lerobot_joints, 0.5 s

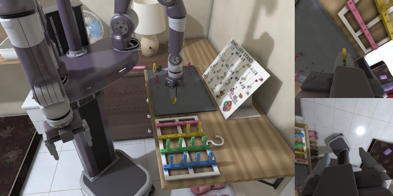R joints 20 24 1 148 1 7 -2, 280 -270 271, 1 0 -100, -34 -94 0, 94. L joints 31 9 80 89 -2 1 -30, 256 306 117, 0 0 -100, -3 -100 0, 11. Torso joints 888. Base. Camera 743 -407 802, -53 56 -63, 74 67 -3
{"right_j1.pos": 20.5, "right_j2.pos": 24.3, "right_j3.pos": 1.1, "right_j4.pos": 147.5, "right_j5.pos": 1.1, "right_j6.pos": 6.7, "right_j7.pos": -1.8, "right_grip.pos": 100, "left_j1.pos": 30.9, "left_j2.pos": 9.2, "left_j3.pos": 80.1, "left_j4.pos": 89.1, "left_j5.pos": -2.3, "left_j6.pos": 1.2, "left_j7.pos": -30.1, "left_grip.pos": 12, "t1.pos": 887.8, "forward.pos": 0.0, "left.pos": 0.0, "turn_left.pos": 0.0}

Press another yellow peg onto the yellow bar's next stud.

{"right_j1.pos": 20.5, "right_j2.pos": 23.8, "right_j3.pos": 2.2, "right_j4.pos": 146.9, "right_j5.pos": 1.4, "right_j6.pos": 6.8, "right_j7.pos": -2.1, "right_grip.pos": 100, "left_j1.pos": 12.5, "left_j2.pos": 17.3, "left_j3.pos": 67.9, "left_j4.pos": 92.7, "left_j5.pos": -2.4, "left_j6.pos": 1.8, "left_j7.pos": -33.1, "left_grip.pos": 0, "t1.pos": 887.9, "forward.pos": 0.0, "left.pos": 0.0, "turn_left.pos": 0.0}
